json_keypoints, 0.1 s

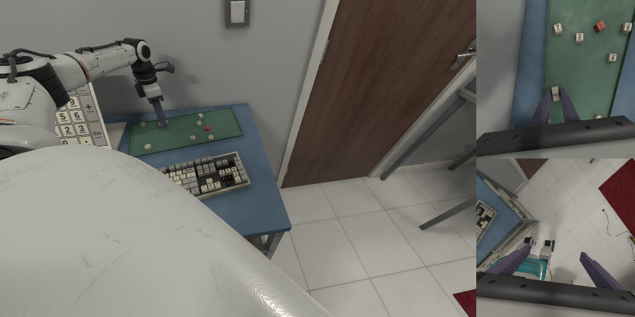R 314 -200 1265, 0 0 -100, 0 -100 0, 128. L 388 681 872, 0 0 -100, -32 -95 0, 25. Base. Head 41 49. Camera 129 52 1337, 50 44 -75, 66 -75 0
{"right": {"points": [313.9, -200.1, 1385.2, 313.9, -126.1, 1265.2, 313.9, -274.1, 1265.2]}, "left": {"points": [387.7, 681.0, 992.0, 380.5, 660.1, 871.9, 394.7, 702.6, 872.1]}, "base": [0.0, 0.0, 0.000], "head": [0.720, 0.850]}

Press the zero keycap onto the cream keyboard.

{"left": {"points": [387.8, 680.9, 987.0, 380.5, 660.1, 866.9, 394.7, 702.6, 867.1]}, "base": [0.1, 0.0, 0.000]}
